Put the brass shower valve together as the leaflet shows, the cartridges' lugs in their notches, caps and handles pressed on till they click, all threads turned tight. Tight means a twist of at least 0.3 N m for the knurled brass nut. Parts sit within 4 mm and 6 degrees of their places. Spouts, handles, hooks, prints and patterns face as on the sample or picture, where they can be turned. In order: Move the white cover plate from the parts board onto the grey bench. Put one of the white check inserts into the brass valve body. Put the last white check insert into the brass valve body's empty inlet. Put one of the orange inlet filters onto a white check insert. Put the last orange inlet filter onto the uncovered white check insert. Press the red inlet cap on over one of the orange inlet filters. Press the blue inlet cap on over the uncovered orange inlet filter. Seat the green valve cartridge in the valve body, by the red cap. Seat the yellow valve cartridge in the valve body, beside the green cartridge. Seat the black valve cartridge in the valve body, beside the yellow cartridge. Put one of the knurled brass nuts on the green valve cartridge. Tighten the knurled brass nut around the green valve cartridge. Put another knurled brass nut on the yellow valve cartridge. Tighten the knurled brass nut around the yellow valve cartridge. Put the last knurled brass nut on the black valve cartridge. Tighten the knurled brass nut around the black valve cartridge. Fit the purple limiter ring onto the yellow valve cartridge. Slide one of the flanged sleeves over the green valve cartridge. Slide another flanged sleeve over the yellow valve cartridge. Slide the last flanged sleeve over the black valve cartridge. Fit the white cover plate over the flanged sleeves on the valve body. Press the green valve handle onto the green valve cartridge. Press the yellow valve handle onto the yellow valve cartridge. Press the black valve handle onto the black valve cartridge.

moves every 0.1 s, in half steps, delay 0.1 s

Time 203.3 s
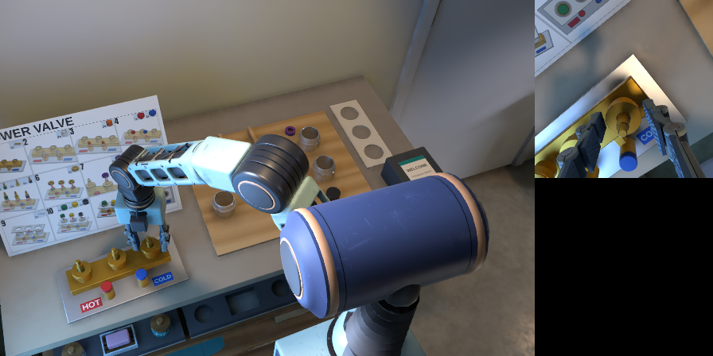C552 R446783412500600501600500510052e509666372

R499500498499390498500
R500500500500390500500
R500500500500392500500
R500500500500390500500
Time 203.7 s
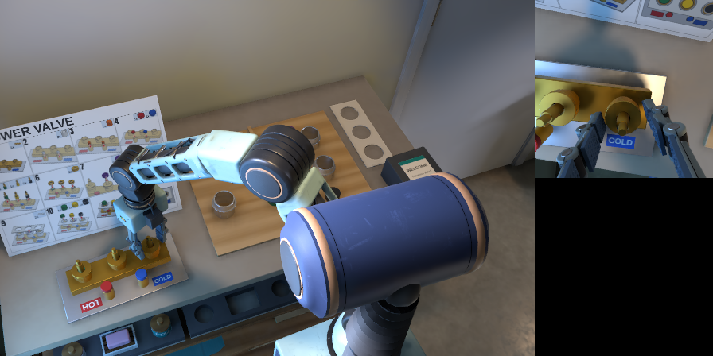C552 R446783412500600501561500579052e512666376

R500500500499388498500
R500500500499388498500
R500500500500392500500
R500500500500390500500
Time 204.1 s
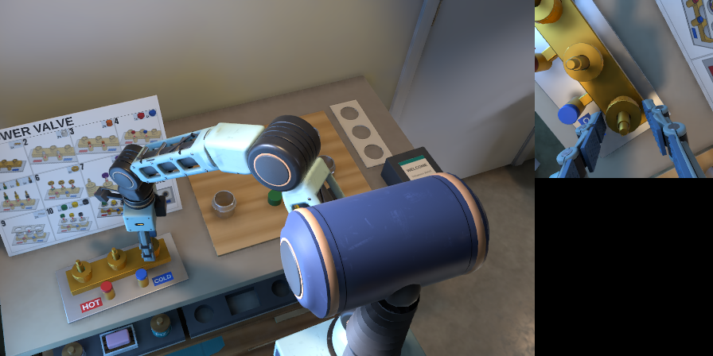C552 R446783412500600500483500599052e515666382

R500500500500390500500
R500500500500392500500
R500500500500390500500
R499500498500390500500
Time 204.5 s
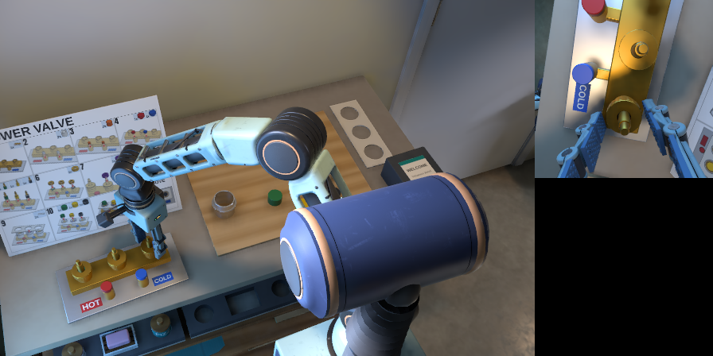C552 R446783412500600501416500555052e518667388

R499500498500392500500
R500500500500400500500
R500500500500436500500
hold
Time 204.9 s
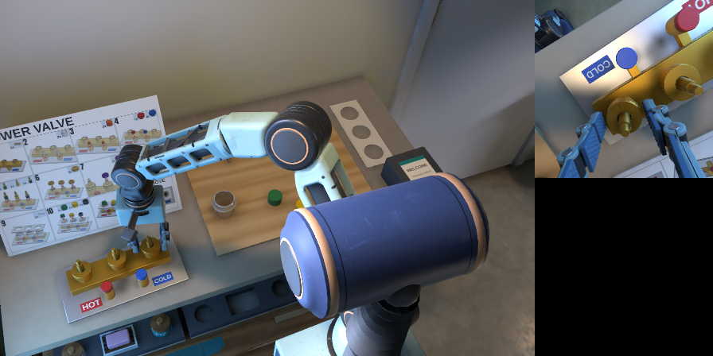C552 R446783412500600500402500482052e521669395

hold
R500500500500500500480
hold
hold
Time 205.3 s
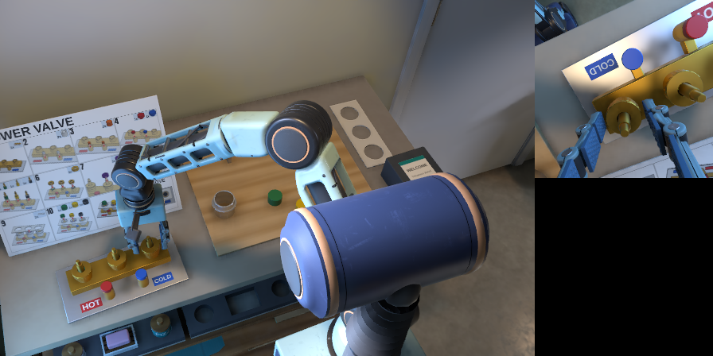C552 R446783412500600500403500478049e521670395

hold
hold
hold
hold
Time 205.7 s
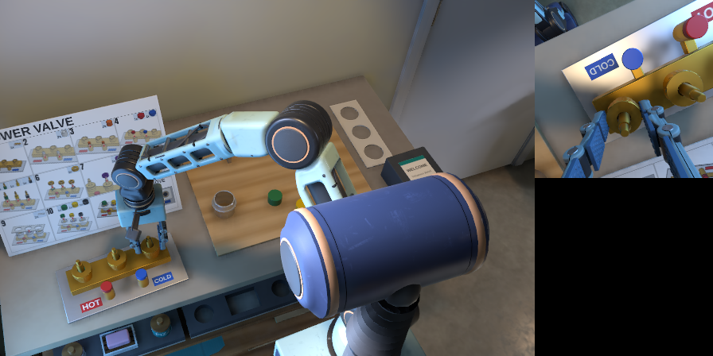C552 R446783412500600501402500478043e521670395

hold
R500500500500544500500
R500500500500586500500
R501500502500602500500
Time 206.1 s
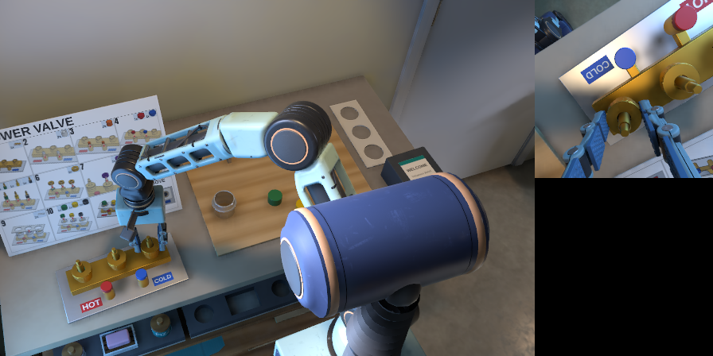C552 R446783411500600501400500500042e521669394

R501500502500602500500
R501500502500602500500
R501500502500602500500
R503502501500602500500
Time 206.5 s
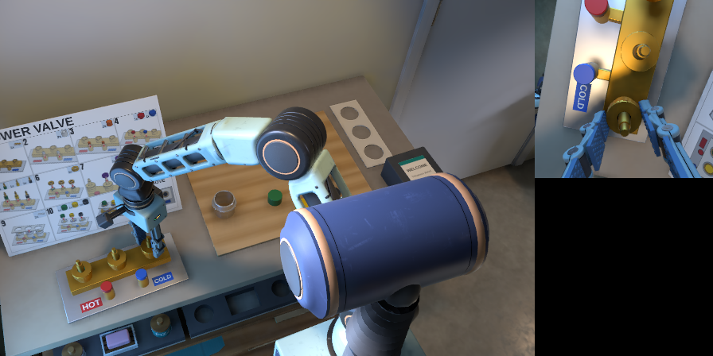C552 R446783411500600501428500569042e518667389

R503502501500602500500
R503502501500604500500
R503502501500602500500
R503502501500602500500
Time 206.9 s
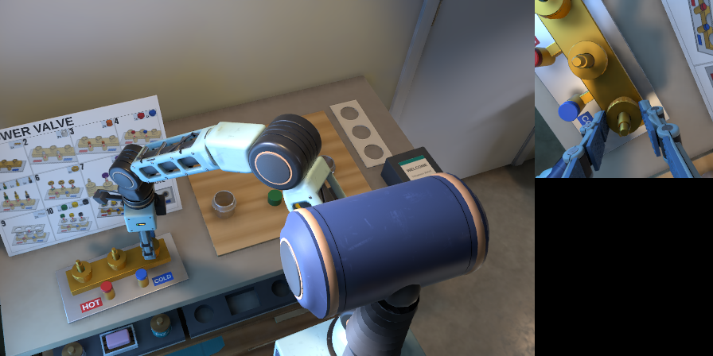C552 R446783412500600500496500600042e515666383

R503502501500602500500
R503502501500604500500
R503502501500602500500
R503502501501602502500
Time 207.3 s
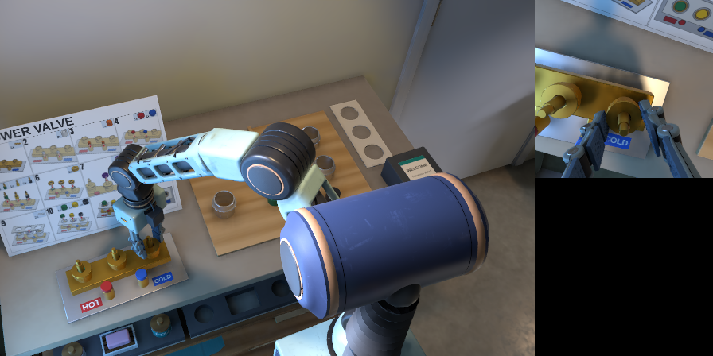C552 R446783412500600500567500575042e512666378

R503502501501602502500
R503502501500602500500
R503502501501600502500
R502502499501602502500
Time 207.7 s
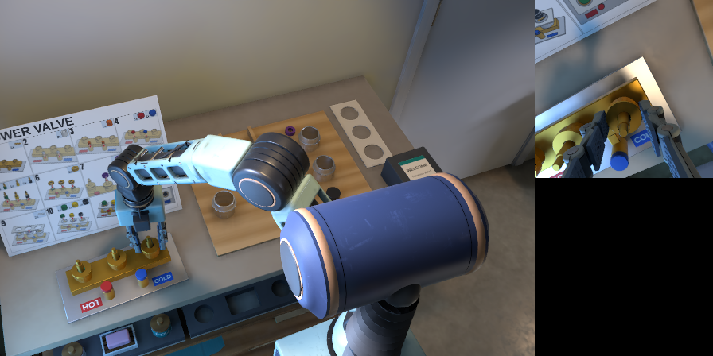C552 R446783412500600501600500508042e510666373

R503502501501604502500
R503502501501602502500
R503502501501604502500e485504467
R501502502501602502500
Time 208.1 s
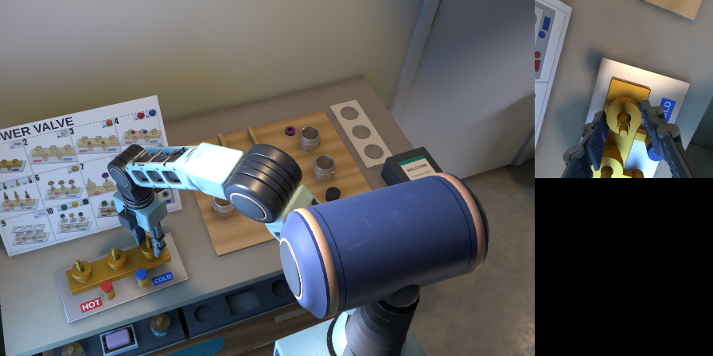C552 R446783412500600500577500437042e507667368

R501502502503596501510
R501500502503560501500
hold
R499500498
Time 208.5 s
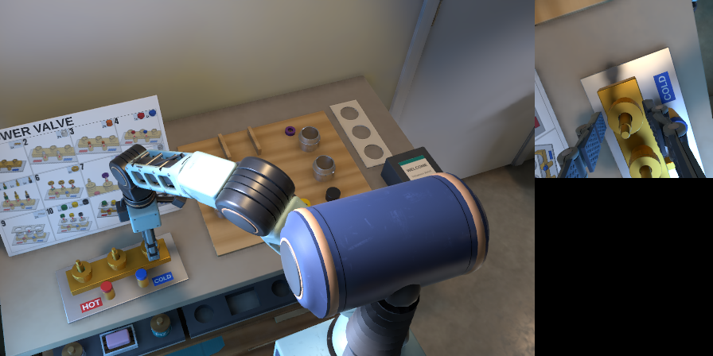C552 R446783412500600500532500405053e504668363

R499500498502492499500
R500500500500454500500
R500500500500412500500
R501500502499392498500
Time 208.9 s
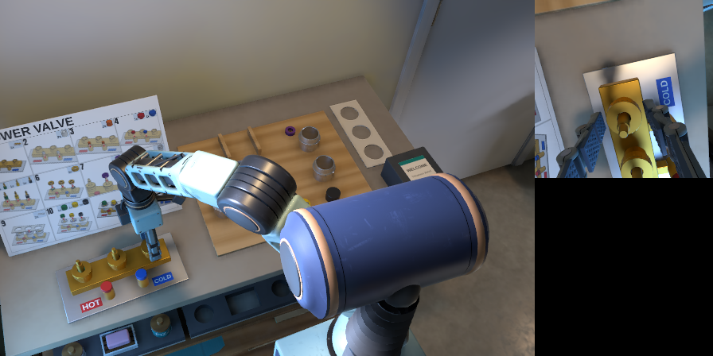C552 R446783412500600501553501415053e505667363

R499500498499390498500
R499502498500390500500
R500500500500390500500
R500500500500386500500
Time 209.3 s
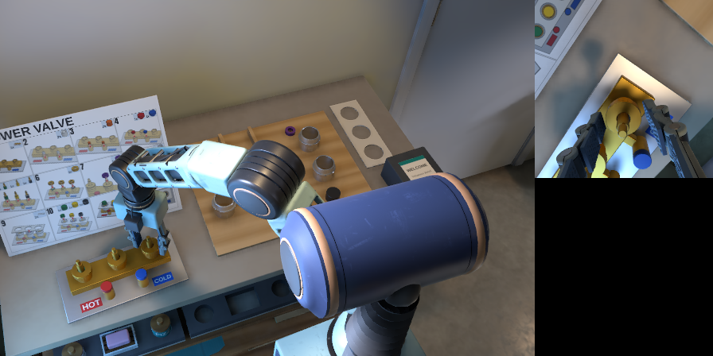C552 R446783411500600501598500482053e508666369

R500500500500388500500
R500500500499390498500
R500500500499390498500
R500500500500390500500
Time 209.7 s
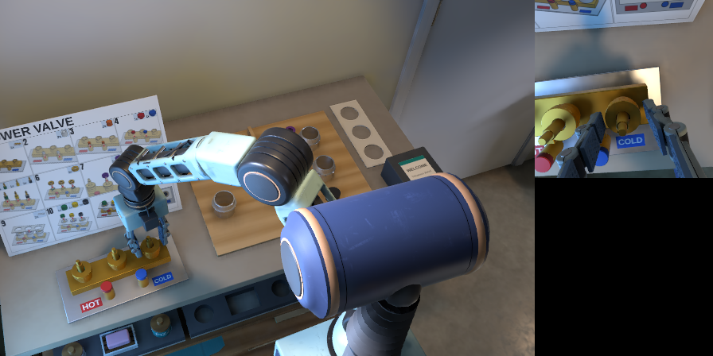C552 R446783412500600501579499562053e511666375

R500500500500388500500
R500500500500388500500
R500502500499388498500
R500500500499390498500
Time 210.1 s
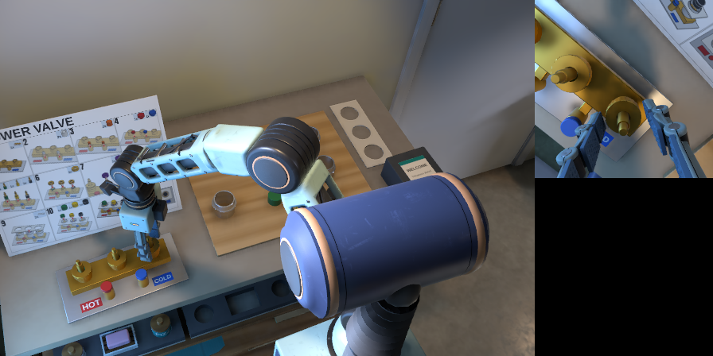C552 R446783412500600501508499600053e514666381

R500500500500388500500
R500500500500390500500
R499500498500388500500
R499500498500388500500
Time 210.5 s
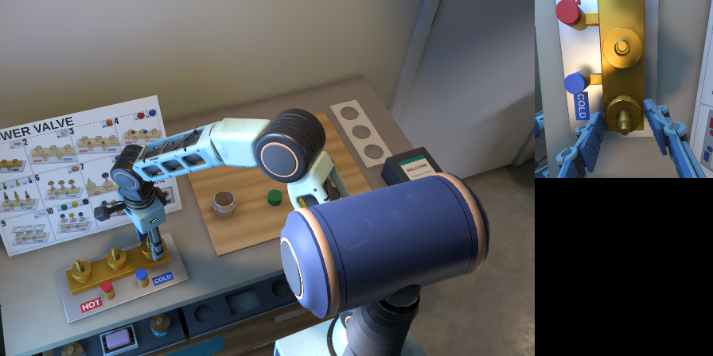C552 R446783412500600501431500572053e517667387

R500500500500396500500
R500500500500436500500
hold
hold
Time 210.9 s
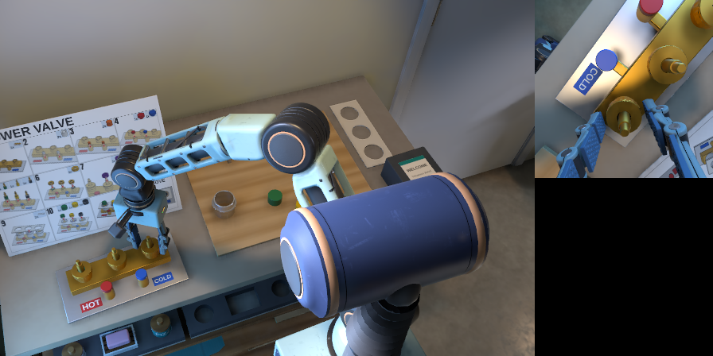C552 R446783412500600501402500520053e520668392

R500500500500500500479
hold
hold
hold
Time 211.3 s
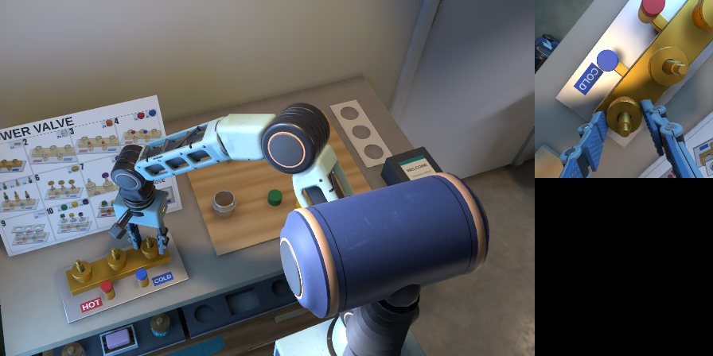C552 R446783412500600501402500519043e520669392

hold
hold
hold
hold
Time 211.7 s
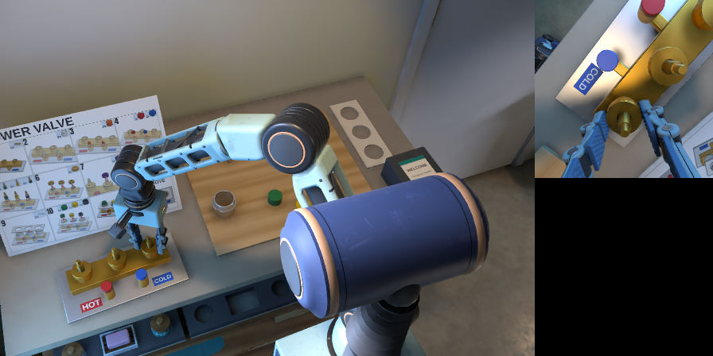C552 R446783412500600501402500520042e520669392

R501500502500546500500
R501500502500592500500
R501500502500606500500
R501500502500608500500
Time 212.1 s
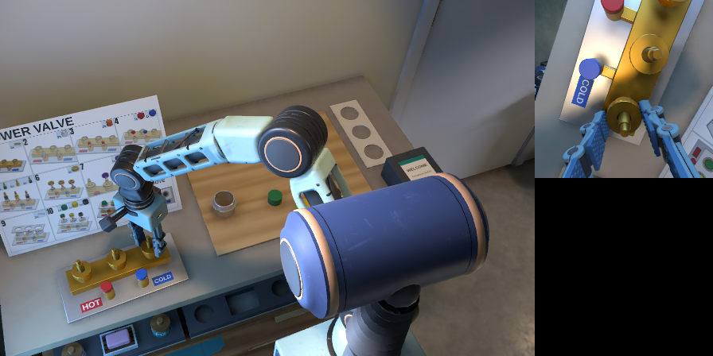C552 R446783412500600501419500559042e518668390

R503500501500608500500
R503500501500610500500
R503500501500606500500
R503500501500608500500
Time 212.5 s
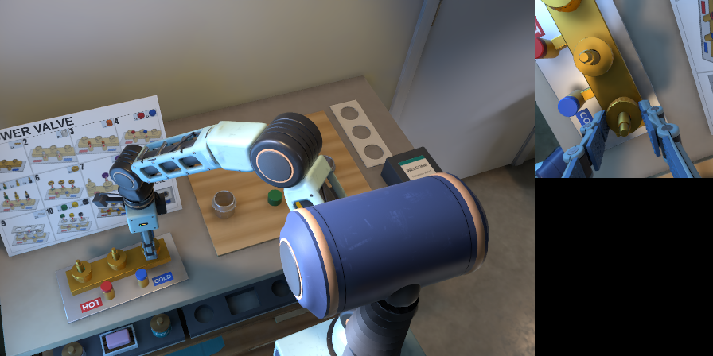C552 R446783412500600500486500599042e516666384

R503500501500610500500e484496466
R503500501500608500500
R503500501500610500500
R503500501500606500500
